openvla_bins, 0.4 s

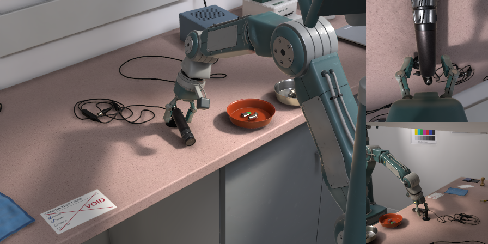R -13 -9 1514, -29 83 47, -87 -4 -48, 48. Camera 1747, -4 -86 -50

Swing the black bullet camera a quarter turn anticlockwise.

141 104 107 128 128 128 176
